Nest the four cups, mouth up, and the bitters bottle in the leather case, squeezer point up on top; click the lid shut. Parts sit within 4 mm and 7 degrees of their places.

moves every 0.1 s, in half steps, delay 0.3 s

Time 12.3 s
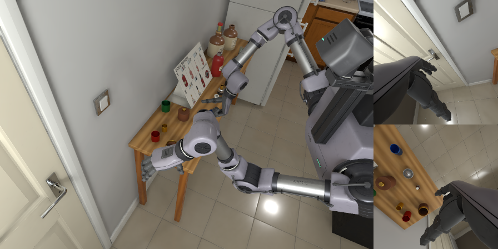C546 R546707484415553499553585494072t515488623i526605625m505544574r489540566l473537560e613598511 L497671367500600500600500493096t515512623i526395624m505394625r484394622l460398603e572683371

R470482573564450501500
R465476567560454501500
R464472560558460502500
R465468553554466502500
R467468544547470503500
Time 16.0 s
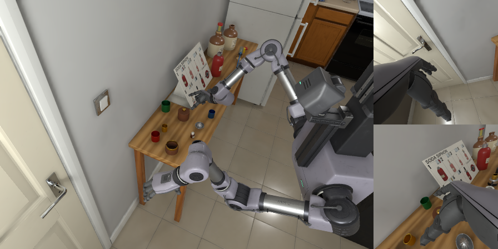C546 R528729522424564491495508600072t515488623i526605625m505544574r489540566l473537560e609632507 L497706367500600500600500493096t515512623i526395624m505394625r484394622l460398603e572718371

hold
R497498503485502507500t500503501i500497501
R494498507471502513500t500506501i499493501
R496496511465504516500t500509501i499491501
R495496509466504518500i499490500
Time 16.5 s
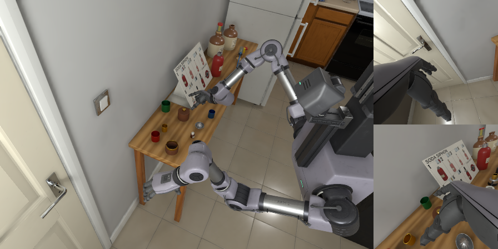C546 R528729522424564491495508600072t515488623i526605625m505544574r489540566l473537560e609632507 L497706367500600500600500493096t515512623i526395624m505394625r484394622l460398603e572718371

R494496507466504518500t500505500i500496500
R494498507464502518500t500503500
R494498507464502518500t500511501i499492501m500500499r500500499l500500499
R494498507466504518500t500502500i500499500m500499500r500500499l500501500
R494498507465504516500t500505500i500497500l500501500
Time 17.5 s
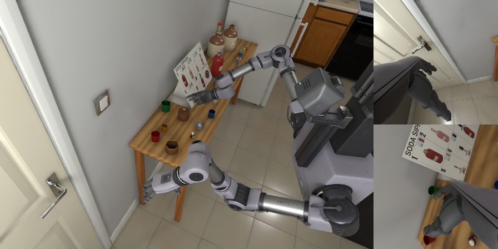C546 R525726525408524469490562578048t515504624i524590626m505543574r489540566l473538560e632650528 L497706367500600500600500493096t515512623i526395624m505394625r484394622l460398603e572718371

R497498503466502518500e547588525
R495498504466502518500
R495498504465504520500
R497498503464504518500
R498498505466504518500
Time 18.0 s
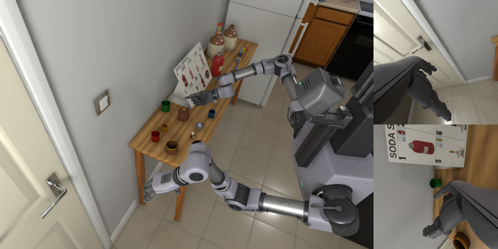C546 R524725526405498468480581555052t515501625i525592625m505544575r489540566l473538560e643666534 L497706367500600500600500493096t515512623i526395624m505394625r484394622l460398603e572718371

R498498505467502519500
R497496503465502520500
R499498503466504518500
R497498503466504518500
R497498503465504520500
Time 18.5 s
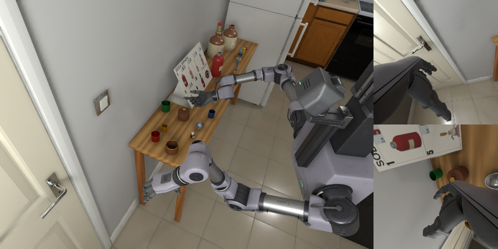C546 R523723528407473476466590528052t515501625i525592625m505544575r489540566l473538560e648680535 L497706367500600500600500493096t515512623i526395624m505394625r484394622l460398603e572718371

R496498502465504520500
R497498503466504518500
R497496503466502518500
R497498503466502518500
R496498502467504519500
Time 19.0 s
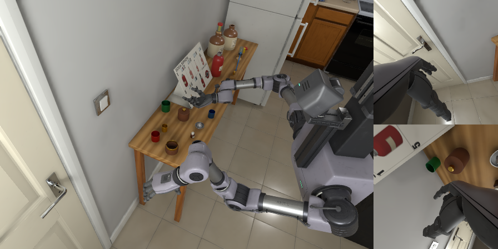C546 R523721529413451492451587501052t515501625i525592625m505544575r489540566l473538560e651695534 L497706367500600500600500493096t515512623i526395624m505394625r484394622l460398603e571719371

R496498502467504519500
R495496502466504518500
R495496502464504518500
R495496502465504520500
R495496502467502519500
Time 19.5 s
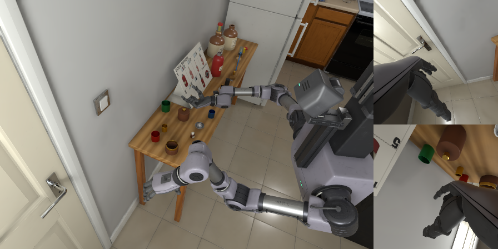C546 R522720531423437512437574477052t515501625i525592625m505544575r489540566l473538560e652710531 L497706367500600500600500493096t515512623i526395624m505394625r484394622l460398603e571719371

R495494502467502519500
R493494503467504519500
R492494502464504518500
R492494502468502517500
R496496502481502511500
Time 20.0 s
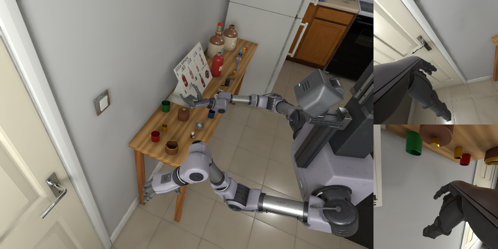C546 R521718533435432535425551459052t515501625i525592625m505544575r489540566l473538560e650724525 L497706367500600500600500493096t515512623i526395624m505394625r484394622l460398603e571719371

hold
hold
hold
R496498502486500508500
R493496503473502517500
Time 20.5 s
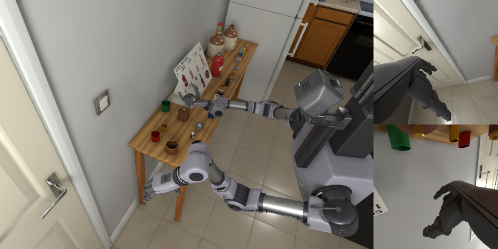C546 R520717534444434551419532452052t515501625i525592625m505544575r489540566l473538560e647732519 L497706367500600500600500493096t515512623i526395624m505394625r484394622l460398603e571719371

R492496502467502519500
R492496502465502520500
R493496503465502520500
R491496504465502520500
R491498504467502519500
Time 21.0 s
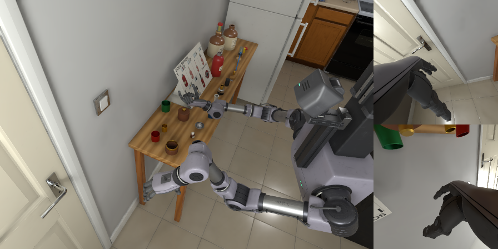C546 R519716535451438561416516449052t515501625i525592625m505544575r489540566l473538560e644737515 L497706367500600500600500493096t515512623i526395624m505394625r484394622l460398603e571719371

R493500503467504519500
R494502505467504519500
R494502505467502519500
R494502505467502519500
R494502505467504519500
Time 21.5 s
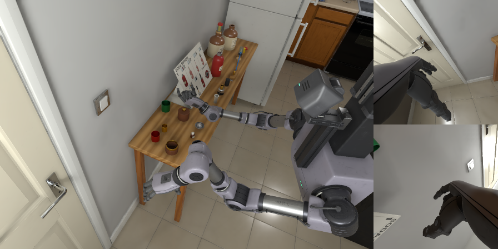C546 R517716537463453580415484450052t515501625i525592625m505544575r489540566l473538560e637745507 L497706367500600500600500493096t515512623i526395624m505394625r484394622l460398603e571719371

R493506503467504519500
R493508503465504520500
R494508505467504519500
R494508507468504521500
R494510507468504521500
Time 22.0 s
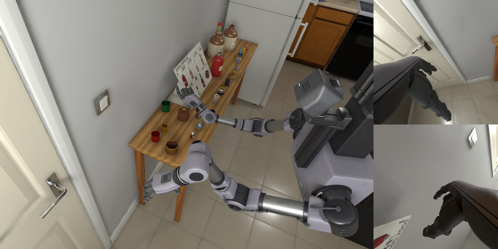C546 R516718539472473592419454462052t515501625i525592625m505544575r489540566l473538560e629750498 L497706367500600500600500493096t515512623i526395624m505394625r484394622l460398603e571719371

R494510505467502519500
R494510505467502519500
R494510505466504522500
R492512506468504521500
R492512506467504519500
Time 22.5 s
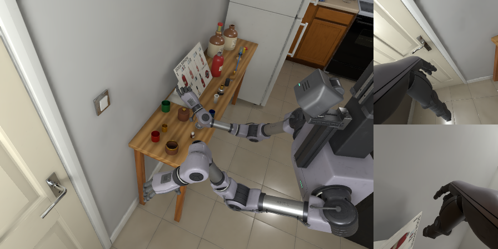C546 R514722541478500597431429484052t515501625i525592625m505544575r489540566l473538560e621753489 L497706367500600500600500493096t515512623i526395624m505394625r484394622l460398603e571719371

R493512508467504519500
R494512507468504521500
R494514507468504521500
R493514508467504519500
R493514508467504519500
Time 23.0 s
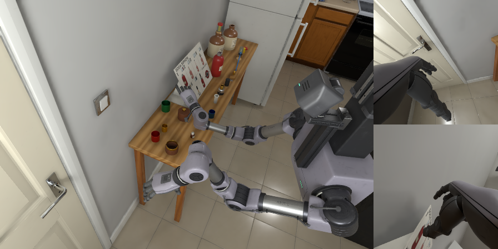C546 R513725542478523595444417508052t515501625i525592625m505544575r489540566l473538560e615753484 L497706367500600500600500493096t515512623i526395624m505394625r484394622l460398603e571719371

R494514507466506522500
R494514507468506521500
R495514509468504521500
R493514510467504519500
R493514510467504519500
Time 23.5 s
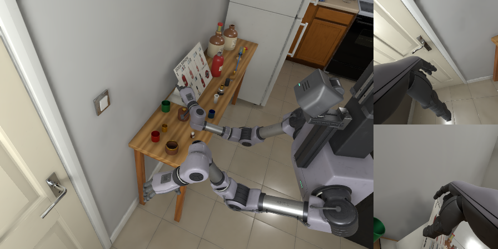C546 R511730544475546585462414535052t515501625i525592625m505544575r489540566l473538560e609751481 L497706367500600500600500493096t515512623i526395624m505394625r484394622l460398603e571719371

R493514508467504519500
R494516507467504519500
R494516507468506521500
R495516509468506521500
R493516510467504519500
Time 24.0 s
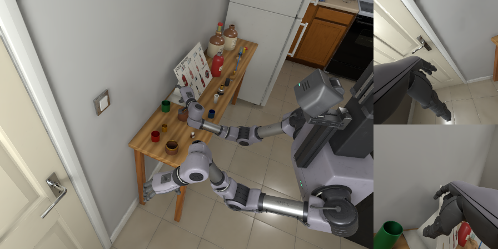C546 R509735546467565569480424562052t515501625i525592625m505544575r489540566l473538560e605749480 L497706367500600500600500493096t515512623i526395624m505394625r484394622l460398603e571719371

R493516510467504519500
R494516507467504519500
R494518507467506519500
R494518507469506519500
R493520510467506519500
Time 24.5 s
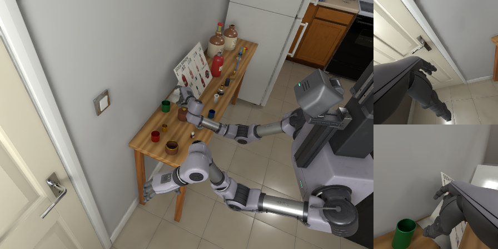C546 R507740547455575549496444583052t515501625i525592625m505544575r489540566l473538560e603747481 L497706367500600500600500493096t515512623i526395624m505394625r484394622l460398603e571719371

R495518509467504519500
R494518507468504521500
R494520507468506521500
R493520508465506520500
R493518508467504519500
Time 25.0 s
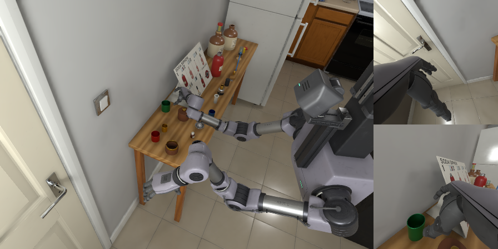C546 R505745549443577528509471595052t515501625i525592625m505544575r489540566l473538560e602744485 L497706367500600500600500493096t515512623i526395624m505394625r484394622l460398603e571719371

R494516507469504519500
R499512503481502511500
R500504500
hold
hold
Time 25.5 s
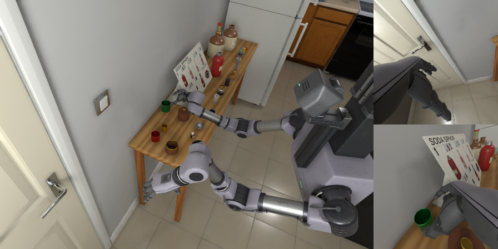C546 R502750550429570509516503599052t515501625i525592625m505544575r489540566l473538560e604743489 L497706367500600500600500493096t515512623i526395624m505394625r484394622l460398603e571719371

hold
hold
hold
R501500502
hold
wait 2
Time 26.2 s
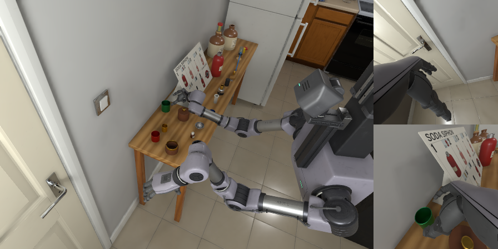C546 R502750550428570507516506599052t515501625i525592625m505544575r489540566l473538560e604743490 L497706367500600500600500493096t515512623i526395624m505394625r484394622l460398603e571719371

R488510503
R477522506
R458538510
R449550512t500501500i500497500
R456546509t500504500i500496500
R473536504
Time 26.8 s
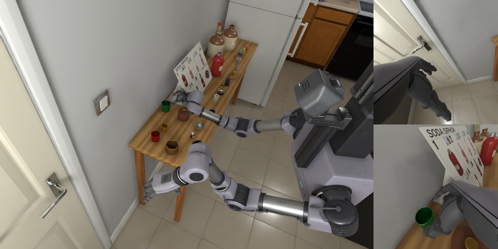C546 R500753551429570507515506599052t515501625i525592625m505544575r489540566l473538560e602742489 L497706367500600500600500493096t515512623i526395624m505394625r484394622l460398603e571719371

R489518501t500504500i500495500m500500499r500500499l500500499
Rt500499500i500499500
Rt500501500
R500500500i500498500
Rt500505500i500494500r500500501
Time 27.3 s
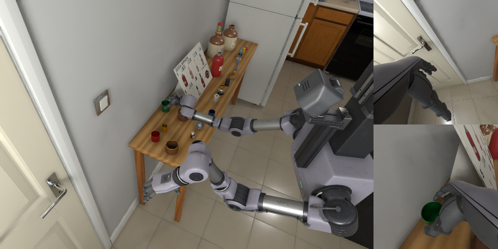C546 R491763553429570507515506599046t515505625i524587625m505544575r489540566l473538560e593736485 L497706367500600500600500493096t515512623i526395624m505394625r484394622l460398603e571719371

Rt500507500
Rt500509500i500495500
Rt500499500
Rt500503500i499493500m500500499r500500498l500500499
Rt500508500i499487499m500500497r500500497l500500497
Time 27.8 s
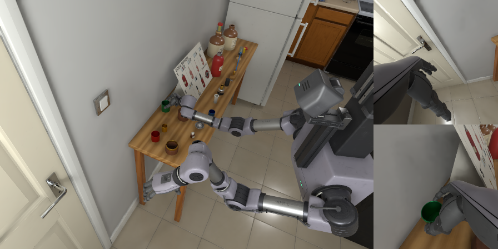C546 R491763553428570507516506599038t515510625i524582625m505544574r489540566l473538559e593736485 L497706367500600500600500493096t515512623i526395624m505394625r484394622l460398603e571719371

Rt501513499i499487498
Rt501514499m500500497r500500497
Rt501516498i499487498m500500497r500500497l500500498
Ri499486498m500500497l500500498
Rm500500497r500500497l500500498
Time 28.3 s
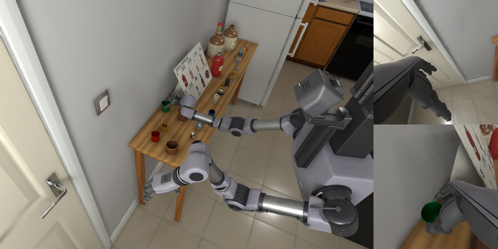C546 R491763553428570507516506599036t515510625i523578625m505544571r489540564l473538557e593736485 L497706367500600500600500493096t515512623i526395624m505394625r484394622l460398603e571719371

Rt502514499m500500497l500501498
R500498500
R500482500m500500497r500501497l500501498
R500464496
R505446472500492500500
R511440442500482500500t503515499m500501498r500501499l500501499
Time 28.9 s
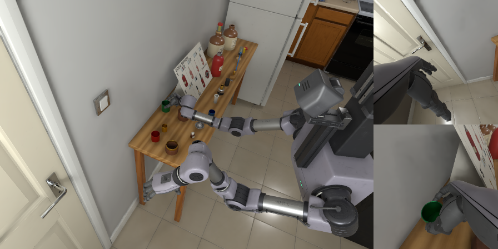C546 R491763553428570507516506599035t514511624i523579626m505544566r489540559l473538553e593736485 L497706367500600500600500493096t515512623i526395624m505394625r484394622l460398603e571719371

R516458416500472500500
R518482400498468501500
R518492391498466501500
R517492389500464500500
R518492391500464500500
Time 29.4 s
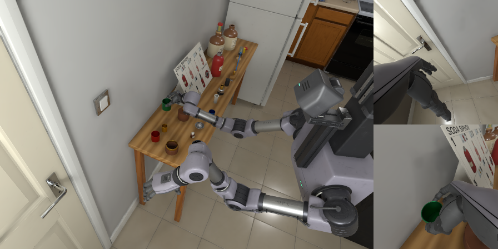C546 R493751542428569499504506600036t514511624i523578626m505545563r488542556l472540552e598741485 L497706367500600500600500493096t515512623i526395624m505394625r484394622l460398603e571719371

R518492391499464498500
R517494389499464498500
R517494389498464501500
R517492389498464501500
R517492389500464500500
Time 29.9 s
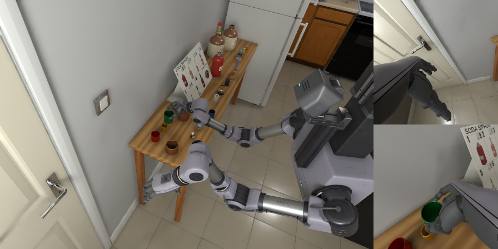C546 R498748512432570477473506596036t515511625i523578626m505545562r488542556l472540551e607752478 L497706367500600500600500493096t515512623i526395624m505394625r484394622l460398603e571719371

R516492391500464500500
R514494397497466499500
R510502425497476499500
R507510457500486500500
R502510481
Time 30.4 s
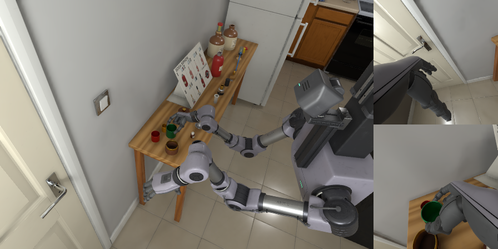C546 R503746482443570457445506583036t515511625i523578626m505545562r488542556l472540551e611757464 L497706367500600500600500493096t515512623i526395624m505394625r484394622l460398603e571719371

hold
hold
hold
hold
R502508499
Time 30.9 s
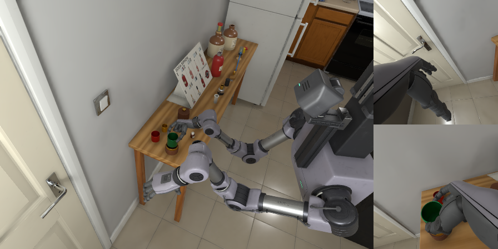C546 R504747470448570450435506576036t515511625i523578626m505545562r488542556l472540551e611759457 L497706367500600500600500493096t515512623i526395624m505394625r484394622l460398603e571719371

R501518497
R501528497
R500536500
R500544500
R500546500
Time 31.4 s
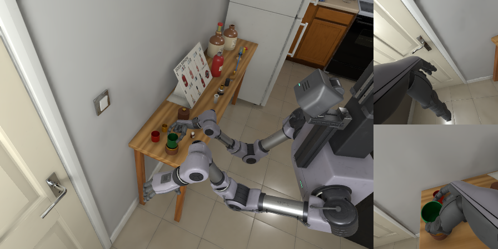C546 R505750470448570450435506576036t515511625i523578626m505545562r488542556l472540551e613760457 L497706367500600500600500493096t515512623i526395624m505394625r484394622l460398603e571719371

R500538500
R500526500t502511499i499489498r500501500
R500512500t501504500i500496500
Rt500499500i500501500r500499500
Rr500499500
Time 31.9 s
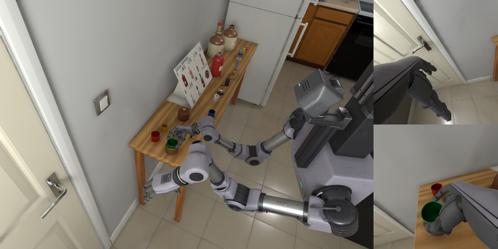C546 R505760470449570450435507576036t515511625i523578626m505545562r488542556l472540551e617762456 L497706367500600500600500493096t515512623i526395624m505394625r484394622l460398603e571719371

Rt500499500i500501500
hold
Rt500497500i500503500
Rt500496500i500506500m500499503r500499503l500499502
Rt500497500m500499506r500499505l500499504
Rt501500500i500503500r500499507l501498505
Rm500500506r500499506l500499505
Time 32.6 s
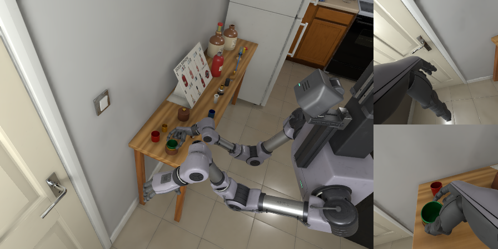C546 R505761470448570450435506576040t515508625i524581626m505545562r488542556l472540551e618762456 L497706367500600500600500493096t515512623i526395624m505394625r484394622l460398603e571719371

Rt500501500m500500506r500500504l500499504
Rr500500503
Rm500500503
Rl500500501
hold
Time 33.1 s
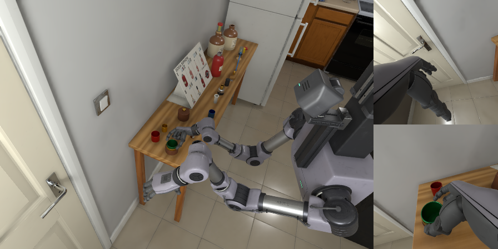C546 R505761470448570450435506576043t515507625i524586626m505544571r489540564l473538558e618762456 L497706367500600500600500493096t515512623i526395624m505394625r484394622l460398603e571719371

R501488502
R499476503498502501500t500499500i500501500
R492472512497512503500
R486478522496522506500
R484486527496528506500i500501500
R485494529496532506500
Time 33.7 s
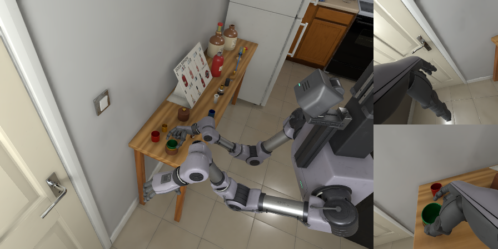C546 R505759470448569450436507576043t515506625i524586626m505544574r489540566l473537560e617761456 L497706367500600500600500493096t515512623i526395624m505394625r484394622l460398603e571719371

R483498530495534509500
R483500530495534509500
R483500530495532509500
R483500530495532509500
R484500527497530508500
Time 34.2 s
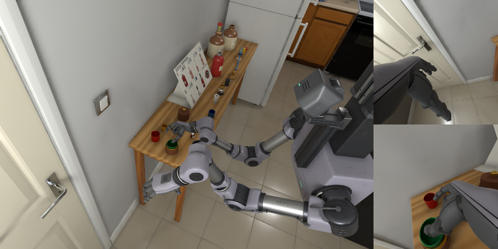C546 R500755478433564463457507590045t515506625i524587626m505544574r489540566l473537560e614760454 L497706367500600500600500493096t515512623i526395624m505394625r484394622l460398603e571719371

R485498525497530508500
R489500518496522506500
R492500512497514503500
hold
hold
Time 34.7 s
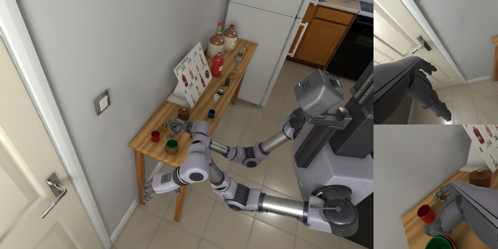C546 R495755486420557482483508598045t515506625i524587626m505544574r489540566l473537560e610759451 L497706367500600500600500493096t515512623i526395624m505394625r484394622l460398603e571719371

R500500500
hold
R498502501
R487508500
R471516500
R451530498
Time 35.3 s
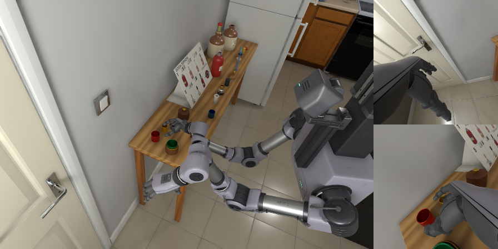C546 R494755488418556486489509599045t515506625i524587626m505544574r489540566l473537560e609758451 L497706367500600500600500493096t515512623i526395624m505394625r484394622l460398603e571719371

R438540500i500499500
R451540498t500503500i499496500
R471532498
R488518499
Ri500497500
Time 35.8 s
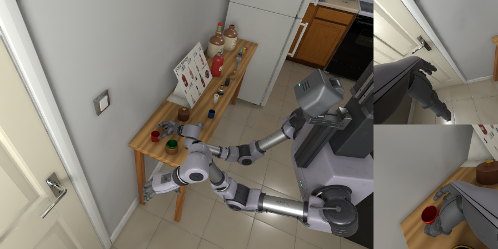C546 R483762488418556486489509599044t515506625i524587626m505544574r489540566l473537560e603754451 L497706367500600500600500493096t515512623i526395624m505394625r484394622l460398603e571719371

Rt501506500i500493500m500500498r500500498l500500498
R500500500t500501500i500499500m500500501r500499500l500501500
Rt500503500i500497500m500500501r500500501l500500501
Rt500504500i500495500r500500501l500500501
Rt500508500i500495500
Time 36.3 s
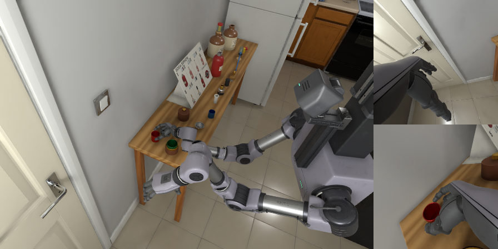C546 R480765488418556486489509599036t515511625i523580626m505544573r489540565l473538559e600753451 L497706367500600500600500493096t515512623i526395624m505394625r484394622l460398603e571719371

Rt500503500i500496500
Rt500500499
Rt500504500i499492499m500500498r500500499l500500499
Rt501509499i499489498m500500497r500500497l500500497
Rt501511499i499489498m500500497
Rt501514498i499488497m500500497r500500497
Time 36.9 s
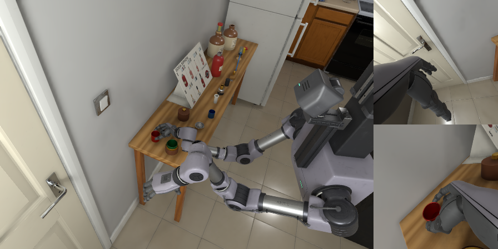C546 R480765488418556486489509599031t515514624i523576626m505544574r489540566l473538560e600753451 L497706367500600500600500493096t515512623i526395624m505394625r484394622l460398603e571719371

Ri499488498m500500497r500500497l500500498
Rm500500497l500500498
Rt502512499m500500497r500500497l500500498
R500498500m500500497r500500497l500500498
R500484500
